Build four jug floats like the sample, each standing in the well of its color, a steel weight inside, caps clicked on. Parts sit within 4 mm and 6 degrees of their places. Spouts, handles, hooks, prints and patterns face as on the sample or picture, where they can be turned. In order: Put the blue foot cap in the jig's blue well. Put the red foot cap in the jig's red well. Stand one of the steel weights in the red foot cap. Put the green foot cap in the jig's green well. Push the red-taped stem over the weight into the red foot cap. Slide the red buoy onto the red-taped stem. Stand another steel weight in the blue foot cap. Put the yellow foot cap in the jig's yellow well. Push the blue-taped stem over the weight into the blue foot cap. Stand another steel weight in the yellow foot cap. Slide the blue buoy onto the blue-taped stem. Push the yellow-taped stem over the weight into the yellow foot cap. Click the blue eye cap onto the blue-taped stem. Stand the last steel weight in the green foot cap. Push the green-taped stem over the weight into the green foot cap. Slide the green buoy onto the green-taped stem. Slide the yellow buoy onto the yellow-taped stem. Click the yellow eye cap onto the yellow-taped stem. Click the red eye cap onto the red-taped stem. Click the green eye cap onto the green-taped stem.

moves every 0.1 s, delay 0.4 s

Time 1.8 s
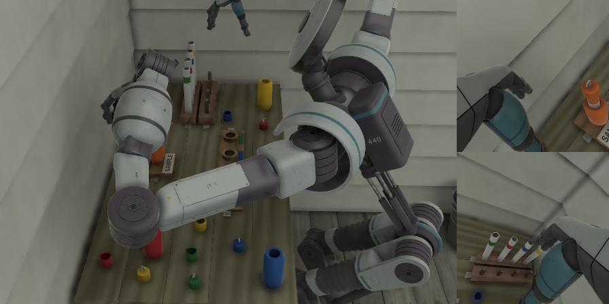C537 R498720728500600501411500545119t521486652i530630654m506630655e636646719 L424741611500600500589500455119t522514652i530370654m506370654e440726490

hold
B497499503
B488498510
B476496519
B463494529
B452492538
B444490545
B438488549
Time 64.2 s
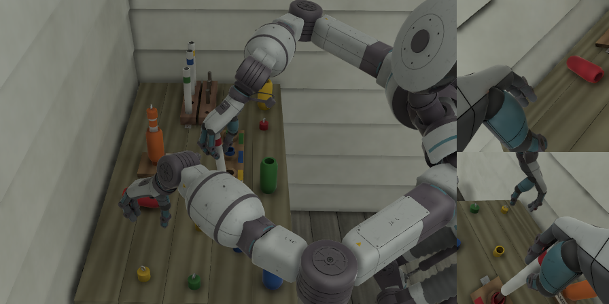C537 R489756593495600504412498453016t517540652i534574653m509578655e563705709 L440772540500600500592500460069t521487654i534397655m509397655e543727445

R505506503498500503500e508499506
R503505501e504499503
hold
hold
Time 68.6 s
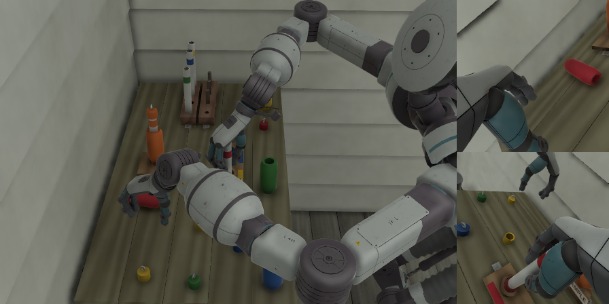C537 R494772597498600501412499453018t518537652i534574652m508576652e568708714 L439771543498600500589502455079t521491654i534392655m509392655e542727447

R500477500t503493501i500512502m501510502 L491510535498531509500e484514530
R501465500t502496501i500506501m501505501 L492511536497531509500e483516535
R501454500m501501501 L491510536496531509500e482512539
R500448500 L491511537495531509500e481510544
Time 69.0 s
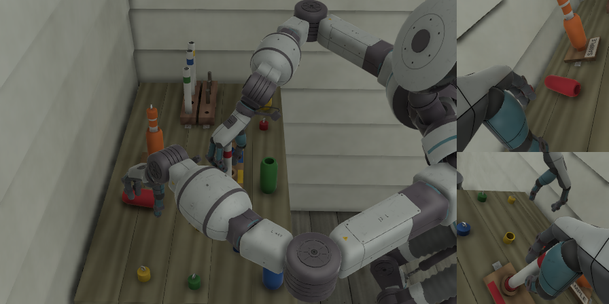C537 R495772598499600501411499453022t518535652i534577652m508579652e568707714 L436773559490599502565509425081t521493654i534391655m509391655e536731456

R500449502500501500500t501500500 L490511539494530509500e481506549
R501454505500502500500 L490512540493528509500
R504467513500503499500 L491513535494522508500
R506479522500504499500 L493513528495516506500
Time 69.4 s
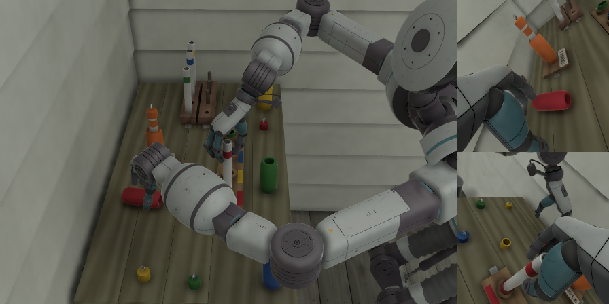C537 R495759598499600501411499454038t521529653i534587654m509587654e569701714 L432777574479598505525511404081t521493654i534391655m509391655e530737470

R508496534500505500500e525507522 L495512516497510504500
R509507544500507500500e531515527 L498509509498505502500
R508515551500509500500e536517529 L499505502499502501500
R506515553500510500500e538515527
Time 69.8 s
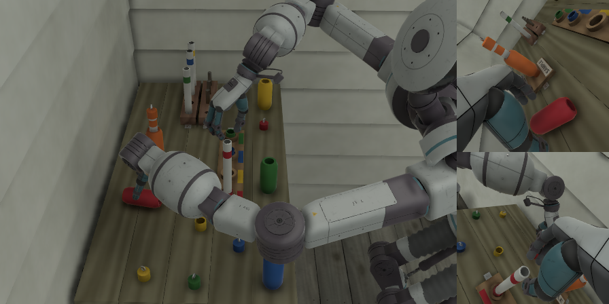C537 R495740600499600501410499456037t521529653i534587654m509587655e572693714 L428782590470595508486504401082t521493654i534391655m509391655e524739491

R504516553500510500500e538516525 L500500499
R503516553501511499500e536515522
R502516554501511499500e536516520
R502516554501511500500e536517518
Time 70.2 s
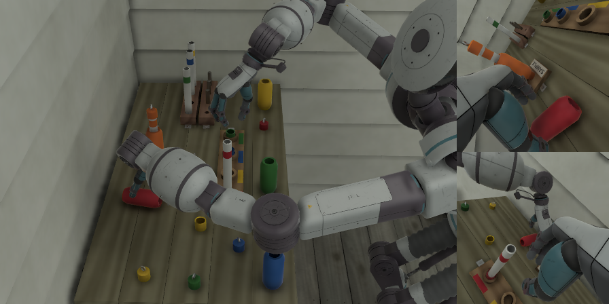C537 R499741617499600500406499465037t521529653i534587654m509587655e585697724 L426786595467594508476500403082t521493654i534391655m509391655e522740498

R502516554501511500500
R502516554501511500500
R501516554500510500500
R501516554500509500500 L500501500
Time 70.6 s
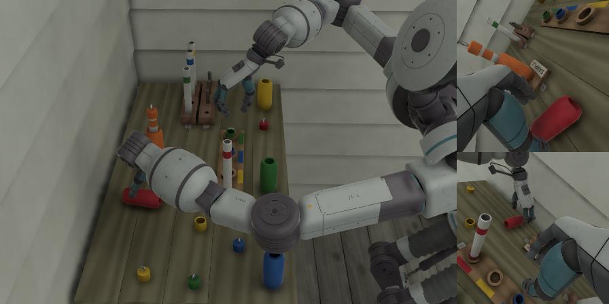C537 R501747639500600501402500479037t521529653i534587654m509587655e601703733 L426786595467594508476500403082t521493654i534391655m509391655e522740498

R500516554501508500500
R499515554501507500500
R498516553
R497515553500502500500
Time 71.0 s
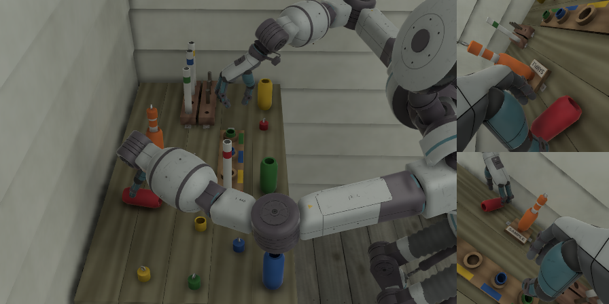C537 R503754661500600501400500495037t521529653i534587654m509587655e616709739 L426786595467594508476500403082t521493654i534391655m509391655e522740498

R496516553
R494515553
R491516553
R487515552
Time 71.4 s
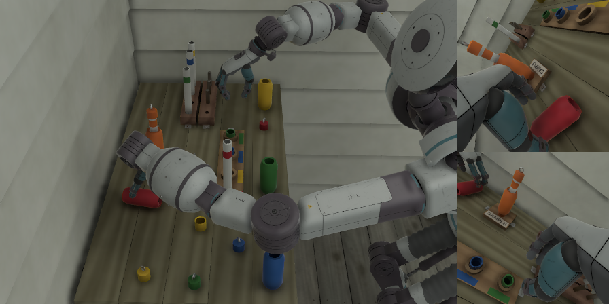C537 R503761684500600501400500504037t521529653i534587654m509587655e629714742 L426786595467594508476500403082t521493654i534391655m509391655e522740498

R481515549
R474514544e486501498 Le500500500
R466513535e475499497
R460512526e468497494
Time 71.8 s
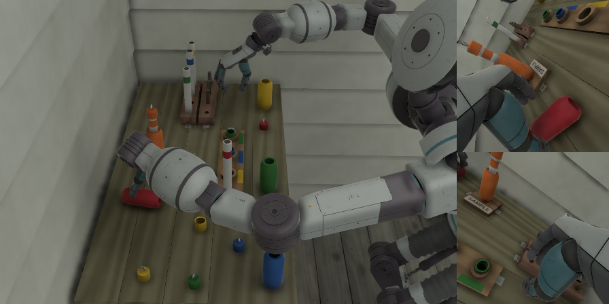C537 R502767706500600501400500504037t521529653i534587654m509587655e636717742 L427786595467594508476500403082t521493654i534391655m509391655e522740498

R461509517501501501500
R469510512
R480509507
R490508504
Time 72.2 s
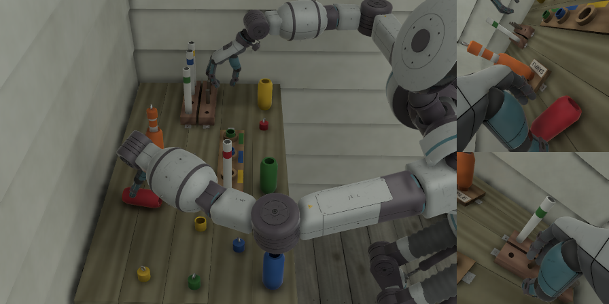C537 R492773725501600501400501504037t521529653i534587654m509587655e631717742 L427786595467594508476500403082t521493654i534391655m509391655e522740498

R496505501
hold
hold
R500500499
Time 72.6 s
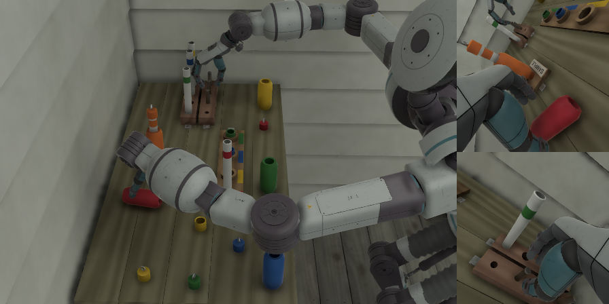C537 R480777731501600501400501505037t521529653i534587654m509587655e619716740 L426786595467594508476500403082t521493654i534391655m509391655e522740498

hold
hold
L500501500t500497500i500503500m500504500
L500504500t500496500i500504500m500505500
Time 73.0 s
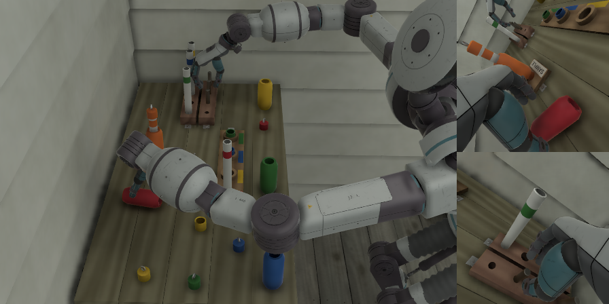C537 R479779732500600502400500505037t521529653i534587654m509587655e618716740 L426786595467594508476500403082t521493654i534391655m509391655e522740498

L500509500i500504500m500505500
L500514501t500497500i500504500m500505500
L499518501t500497500i500505500m500505500
L499521500t500497500m500505500
L500522500t500497500i500505500m500505500e501508501
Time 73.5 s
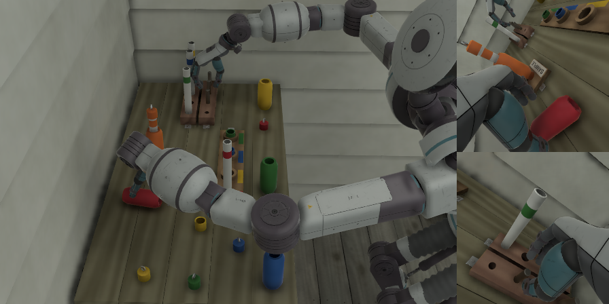C537 R479779731500600502400500505037t521529653i534587654m509587655e618716740 L426787595467594508476500403077t521491654i534394655m509394655e522741498

L500521500t500497500i500505500m500506500
L500514500t500496500i500505500m500506500
L500509500t500496500i500505500m500506500
L500504500t500496500i500505500m500506500
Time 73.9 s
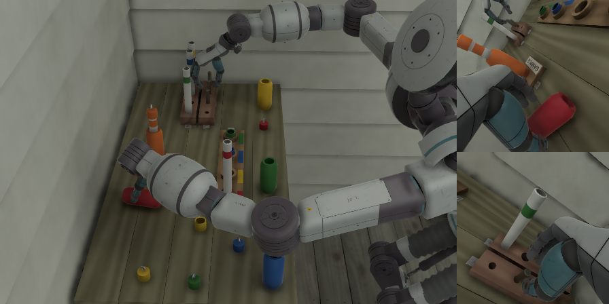C537 R479779732500600502400500505037t521529653i534587654m509587655e618716740 L426793595467594508476500403068t521487654i534399655m509400655e523744499

Lt500496500i500506500m500506500
Lt500495500i500506500m500506500
Lt500500499i500506500m500500499
Lt500496499i500501499m500502499
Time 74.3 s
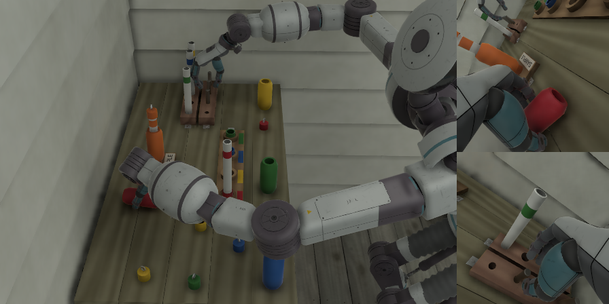C537 R479779731500600502400500505037t521529653i534587654m509587655e618716740 L426800595467594508476500403057t521483654i534405655m509407655e523747499

Lt500490499i500503499m500504498
Lt501484498i499505498m499507498
Lt501484498i499506499m499508498
Lt501484498i499507499
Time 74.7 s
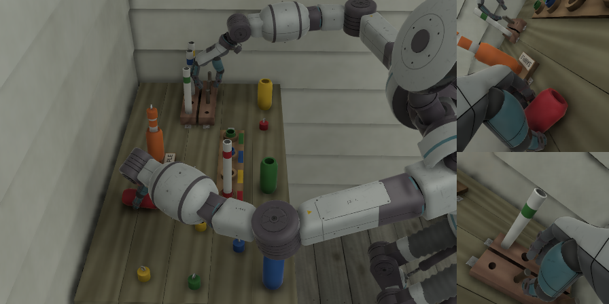C537 R479779731500600502400500505037t521529653i534587654m509587655e618716740 L426800595467594508476500403051t521483654i534411655m509411655e523747499

L500498500
L500496500m500508498
L501494498500497500500
L502493496500493500500
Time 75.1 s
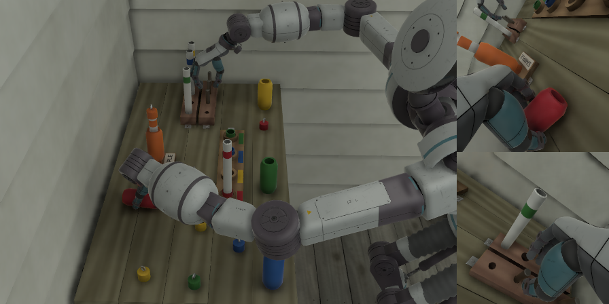C537 R479779731500600502400500505037t521529653i534587654m509587655e618716740 L426800595467594508476500403049t521481653i534411654m509411654e523747499

L504493493500488500500
L506495491500483500500
L508497488500477500500e507490467
L510499487500474500500e508487466
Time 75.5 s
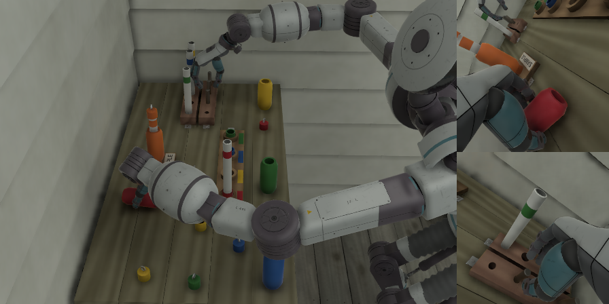C537 R479779732500600502400500505037t521529653i534587654m509587655e618716740 L426799595467594508477500403049t521481653i533411655m509412654e523747498

L510499486501473500500e507487470
L510501486501473500500
L509500486500472500500
L510501487500472500500
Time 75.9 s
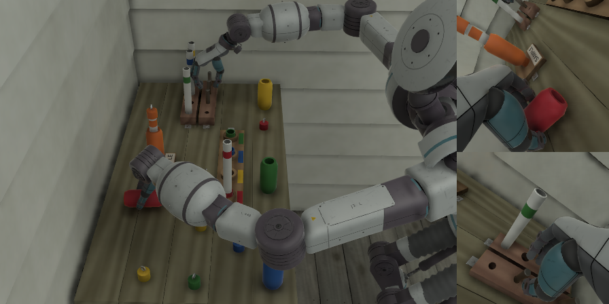C537 R479779731500600502400500505037t521529653i534587654m509587655e618716740 L428797591466594499501499400049t521481653i533411655m509412654e525744488

L509501487500472500500
L508500487500473500500
L507501488500475500500e501499498
L507503489500479500500
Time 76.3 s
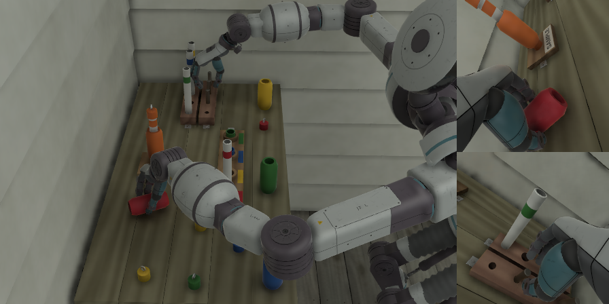C537 R479779731500600502400500505037t521529653i534587654m509587655e618716740 L432797584468594487539500408049t521481653i533411655m509412654e527740478

L505505492500485500500
L503507495499490500500
L501506498499495500500
L501505500
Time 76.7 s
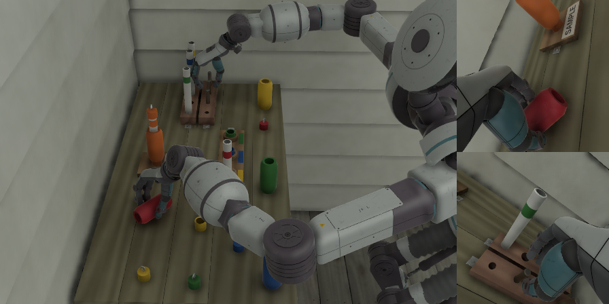C537 R479779731500600502400500505037t521529653i534587654m509587655e618716740 L436798578475594476570500429049t521481653i533411655m509412654e528740475

hold
hold
hold
hold
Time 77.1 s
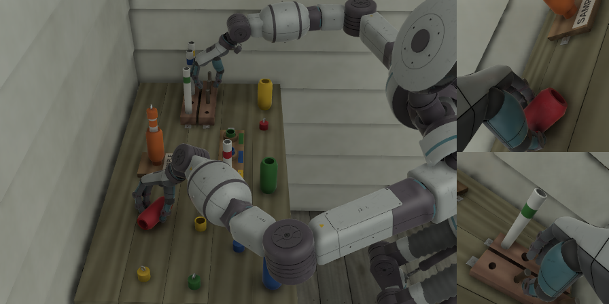C537 R479779731500600502400500505037t521529653i534587654m509587655e618716740 L437800576479594472581500441049t521481653i533411655m509412654e528741476

Lt500492499i500504499m500504499
L500499500t501500500i500500501m500501500
Lt500501500i500499500m500499500
L499500500501500499500
L499500499502500498500t499500500i500499500m500499500
L499500498504499497500t500501500i500498500m500499500
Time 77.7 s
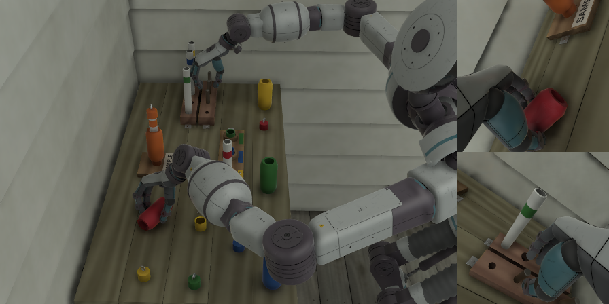C537 R479779731500600502400500505037t521529653i534587654m509587655e618716740 L438800576479594472581500441050t521481653i534411654m509411654e528741476

L499500496509499494500t500505500i500494500m500494500
L498500495514499491500t500508500i500490500m500488500
L497499493517498489500t500505500i500491500
L498499494520498488500t500501500e508509487
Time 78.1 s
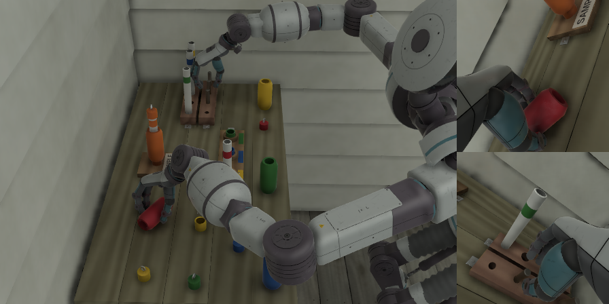C537 R479779732500600502400500505037t521529653i534587654m509587655e618716740 L438800576481595474581500441053t521483653i534409655m509410655e529741476

L497500493521498487500t500498500
L496500492522498486500t500497500
L497502493523499486500
L496502492523499486500
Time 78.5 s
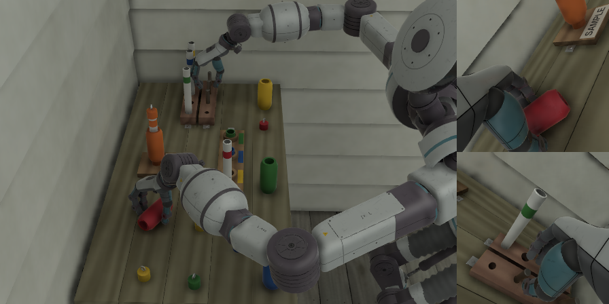C537 R479779731500600502400500505037t521529653i534587654m509587655e618716740 L437800575495600493582500443070t521489653i534399655m509399655e531744472

L495503492524500485500
L495503492524500485500
L496504494522500487500
L497504495519500489500
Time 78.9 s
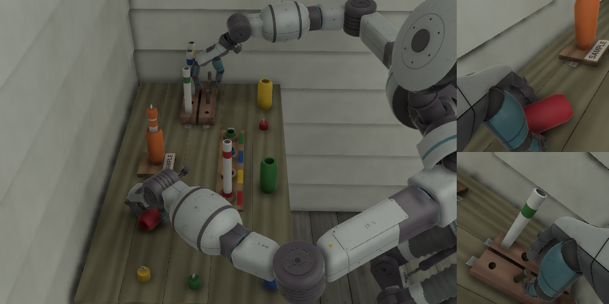C537 R479779732500600502400500505037t521529653i534587654m509587655e618716740 L437800573515596523583500444068t521486653i534398655m509398655e534750468

L498503497514500491500e502513508
L499502498509499494500
hold
L500500500501500499500
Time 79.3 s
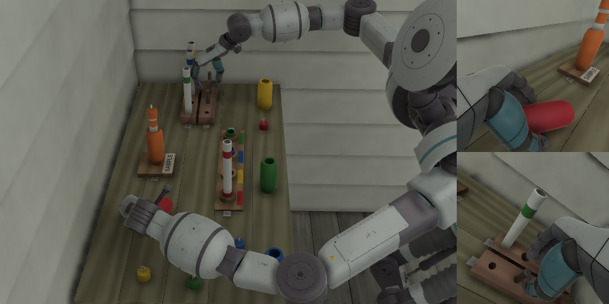C537 R479779731500600502400500505037t521529653i534587654m509587655e618716740 L436801571534579551583500444068t521486653i534398655m509398655e536761470

hold
hold
Lt500498500i500502500m500502500
Lt500495500i500505500m500505500
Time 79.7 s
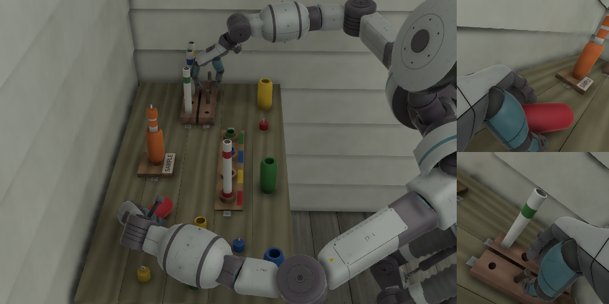C537 R479779731500600502400500505037t521529653i534587654m509587655e618716740 L436801571539570559583500445068t521486653i534398655m509398655e537765473

Lt500495500m500505500
Lt500495500i500505500m500505500
Lt500496500i500505500m500505500
Lt500496500i500505500m500505500
Lt500496500i500506500m500505500
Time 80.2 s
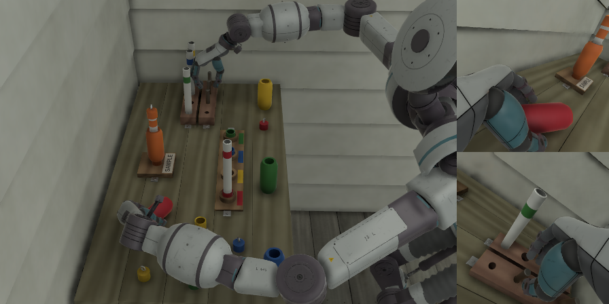C537 R479779731500600502400500505037t521529653i534587654m509587655e618716740 L436801571539570559583500445064t521485653i534400655m509400655e537765473

Lt500501500i500501500m500506500
Lt500497500i500502500m500501500
Lt500491499i500503499m500502499
Lt501484498i499506499m500504498
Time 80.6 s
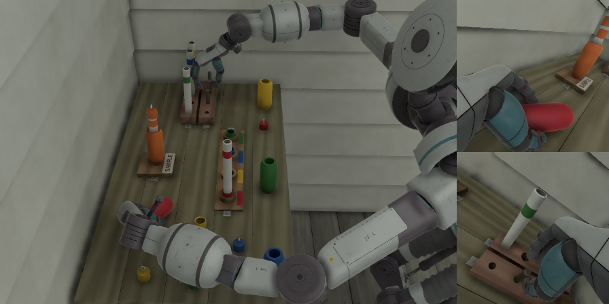C537 R479779731500600502400500505037t521529653i534587654m509587655e618716740 L436801571539570559583500445053t522479653i534406655m509406655e537765473

Li499507499m500506498
Lt501485498i499509499m500508498
hold
hold
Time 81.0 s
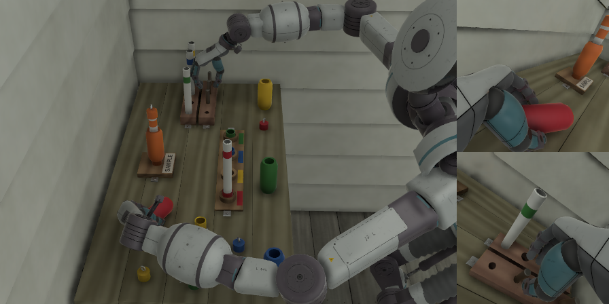C537 R479779731500600502400500505037t521529653i534587654m509587655e618716740 L436801571539570559583500445051t521479653i534408655m509408655e537765473

hold
L501494500499500501500
L501487501498500502500
L504473503494501507500
L509463506488502512500
L516455509482502517500
L523455513478503521500e500455474
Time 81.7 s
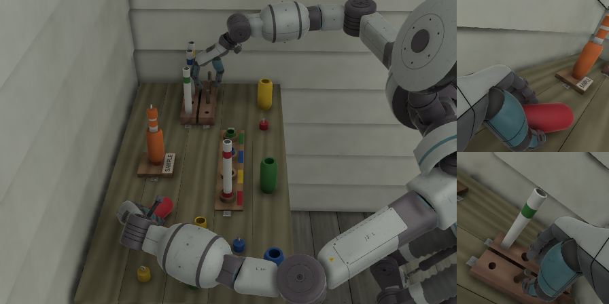C537 R479779731500600502400500505037t521529653i534587654m509587655e618716740 L436800571539571559583500445049t521478653i534409655m509409654e537765473

L526459515475503523500
L528463516474504523500
L528468517474504522500
L527469517473505522500
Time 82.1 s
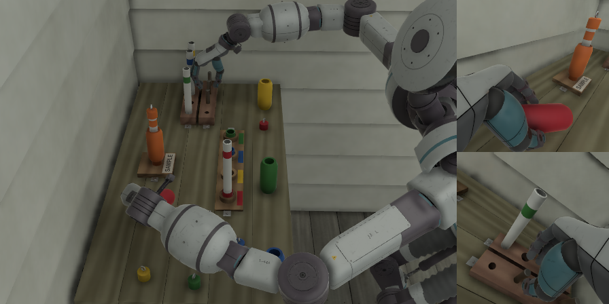C537 R478779731500600502400500505037t521529653i534587654m509587655e618716740 L439788572528584546582504443049t521478653i534409655m509409654e537756466

L527469517472505521500
L528469518472504521500
L529468518472504520500e486461522
L531467519472504519500e485458529
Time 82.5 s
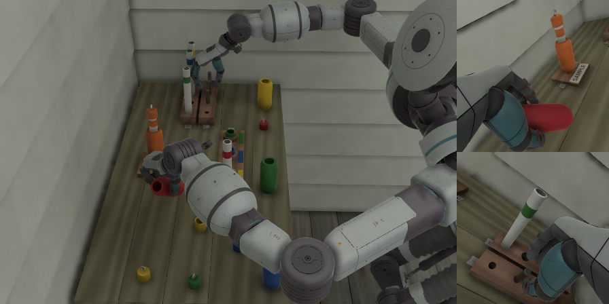C537 R479779732500600502400500505037t521529653i534587654m509587655e618716740 L449773577497599513576510436049t521478653i534409655m509409654e535738460

L534462519474503517500e486456533
L538457521478502514500e488456535
L540452521486501508500e492459531
Re501502500 L540449521e495464527
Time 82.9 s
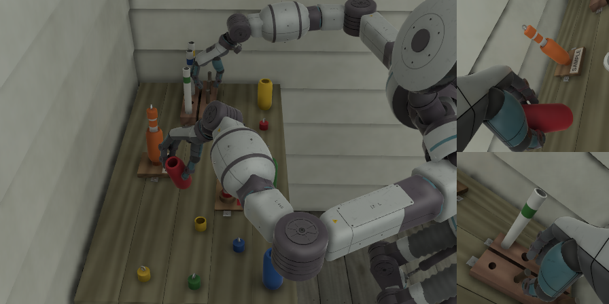C537 R479779731500600502400500505037t521529653i534587654m509587655e618716740 L459760582466591477569508428049t521478653i534409655m509409654e531723466

Re500504501 L538449520e497467523
L535457518t502485497m499507498e498473522
L530461516e500472520
L527473514e500479518
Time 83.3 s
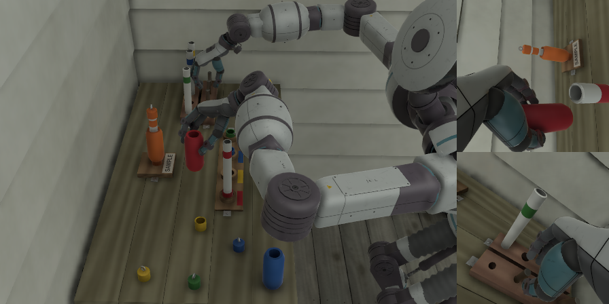C537 R479779732500600502400500505037t521529653i534587654m509587655e618715740 L474742589447572455565501424049t521478653i534409655m509409654e527706478

L521489511e499489514
L515502508e497500511
L508509504
L503510501
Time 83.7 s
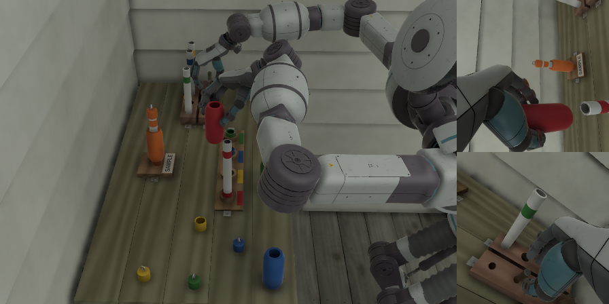C537 R478779731500600502400500505037t521529653i534587654m509587655e618716740 L489723596447571454565501424049t521478653i534409655m509409654e526694486

L501507500
hold
hold
L500500500
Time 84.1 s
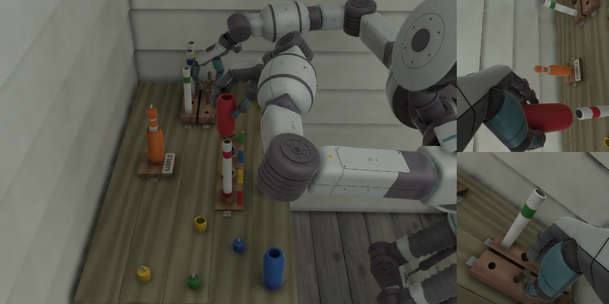C537 R478778732500600502400500505037t521529653i534587654m509587655e618716740 L496722599447571454566500425049t522478653i534409655m509409654e526692490

Rt500501500m500498500 L499501500
Rt500504500i500496500m500495500 L499504500
R500501500m500495500 L500508500501500499500
Rt500504500i500496500 L501512500
Rt500501500i499500500 L500513500501500499500
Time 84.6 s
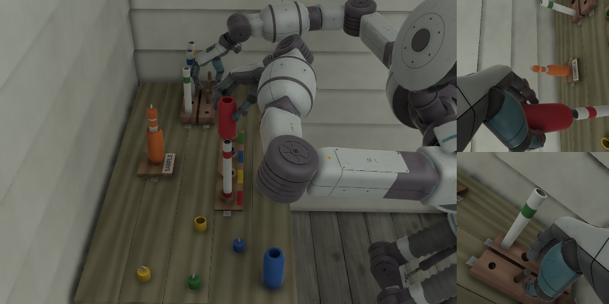C537 R479779732500600502400500505037t521529653i534587654m509587655e618716740 L496724599447571454566500425049t522478653i534409655m509409654e525693491

Rt501509498i499496499m500495498 L500510500
Rt500501500i500499500m500499500 L500506500
Rt500505499i500498500m500497499 L500506500
Rt499497501i501502501m500502501 L500507500
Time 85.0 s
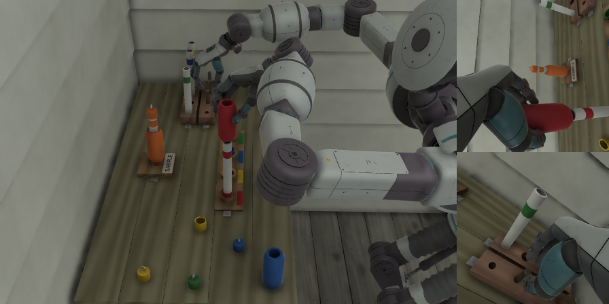C537 R479779732500600502400500505029t522533653i534583654m509582655e618716740 L496727599448572455566500425049t522478653i534409655m509409654e525695490

Ri500500501 L500506500
hold
Rm500501500 L500500500
hold
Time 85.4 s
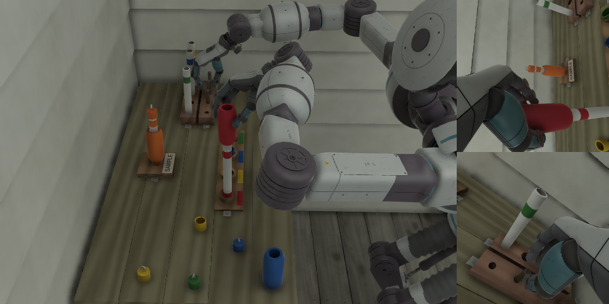C537 R479779731500600502400500505023t522537652i533581654m509579654e618716740 L496730599448573455566500425049t522478653i534409655m509409654e525697490

L500500500
L500505500e500500499
Re500502500 L500512500e500503499
Re500502500 L500523500e498510499
L500533500e497519500
